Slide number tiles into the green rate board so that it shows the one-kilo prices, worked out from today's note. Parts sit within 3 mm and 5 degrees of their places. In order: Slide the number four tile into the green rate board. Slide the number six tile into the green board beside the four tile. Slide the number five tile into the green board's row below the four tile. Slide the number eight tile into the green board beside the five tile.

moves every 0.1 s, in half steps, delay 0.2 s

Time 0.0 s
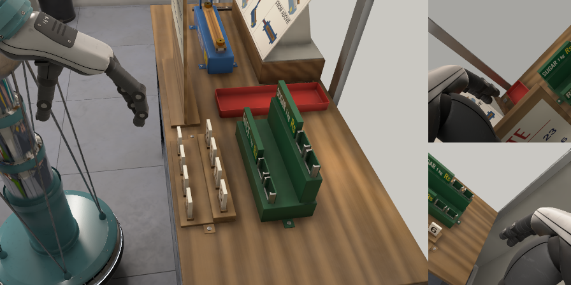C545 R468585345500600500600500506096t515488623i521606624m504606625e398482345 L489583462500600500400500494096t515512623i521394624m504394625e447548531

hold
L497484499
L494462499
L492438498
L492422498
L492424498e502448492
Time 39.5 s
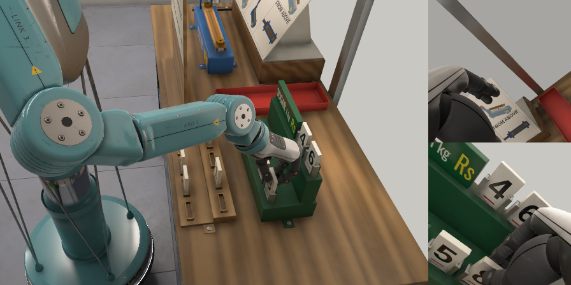C545 R542658382504600502600496509003t515535625i520553626m504555626e459588338 L513562476500600500403500476096t515512623i521394624m504394625e462534536

hold
hold
hold
hold
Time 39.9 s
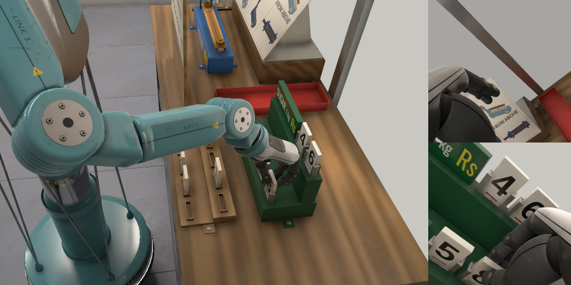C545 R542659382504600502600496509003t516535625i523552626m504555626e459589339 L513561476500600500403500476096t515512623i521394624m504394625e462534536

Rt502509497i498493497m500499499
R499500503t500501500i500499500m500499500
Rt500499500i500501500m500501500
Rt500498500i500501500m500502500
Rt500498500i501504501m500503500
Rt501498500i500503500m500503500
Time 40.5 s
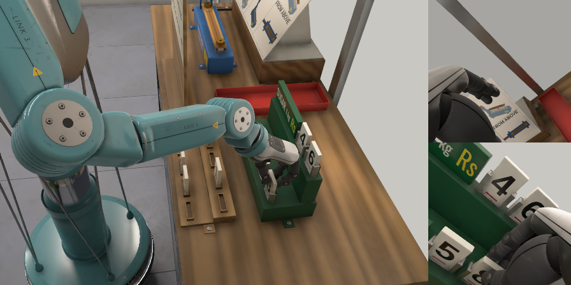C545 R542659382504600502600496509006t515534625i524554627m504556626e459589339 L513562476500600500403500476096t515512623i521394624m504394625e462534536

Rt501493500i501513499m500507500
Rt500491499i499515499m500510499
Rt499495500i498514500m500508500
Rt499499500i497505500
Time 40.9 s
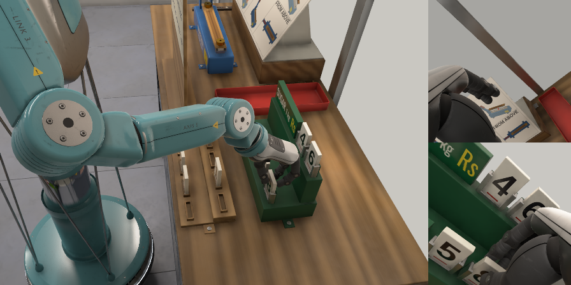C545 R541659382503600502600496509013t516530625i524556626m504560626e459589339 L513562476500600500403500476096t515512623i521394624m504394625e462534536

Rt500502500i498499499m500501500
R500480500t500496500i499503499m500505500
R500456500t500490500i500510500m500511500
R495438498t500485500i500515500m500515500
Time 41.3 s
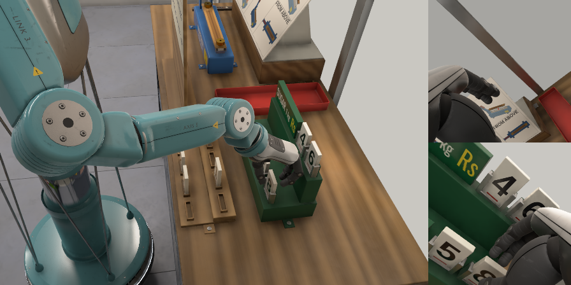C545 R541659382504600502600496509027t515526625i522568626m504567625e459589339 L513562476500600500403500476096t515512623i521394624m504394625e462534536

R483432496t500483500i500517500m500516500
R465432494t500482500i500517500m500517500
R448436493t500483500i500518500m500518500
R435444489t500483499i499514500m500518500e473440448
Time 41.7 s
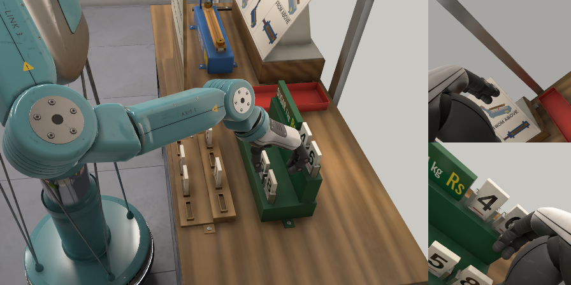C545 R540647381504600502600496509056t515512625i522583626m504582625e458583334 L513562476500600500403500476096t515512623i521394624m504394625e462534536

R426454487t500487498i499509499m500513500
R419466487i500506498
R418476488
R426486489
